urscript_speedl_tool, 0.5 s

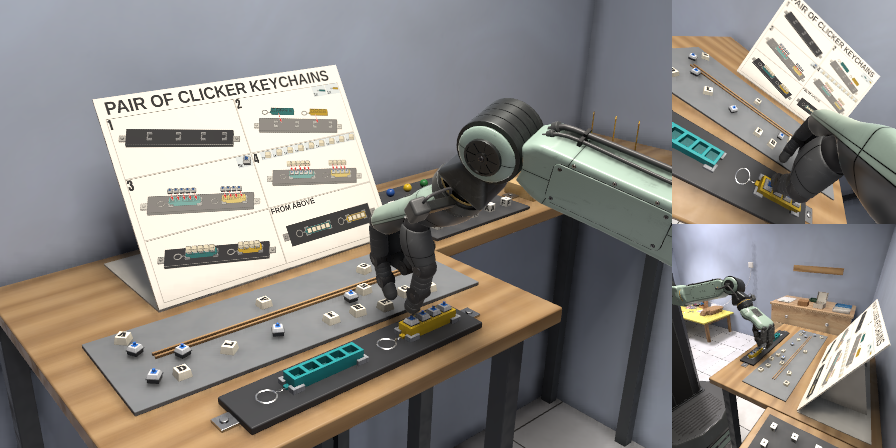R 81 430 824, 0 100 4, -56 -3 83, 10, tips 19 36 148, 21 77 150, 8 52 90, -13 49 79. Base. Camera 486, 0 38 93, 100 0 0

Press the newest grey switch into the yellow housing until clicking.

speedl(in_tool([0.066, 0.036, -0.033, 0.03, 0.00, 0.25]), a=5)
rq_move(233)
set_thumb([0.000, 0.000, 0.000])
set_index([0.000, 0.000, 0.000])
set_middle([0.000, 0.000, 0.000])
set_ring([0.000, 0.000, 0.000])
set_base([0.000, 0.000, 0.000])
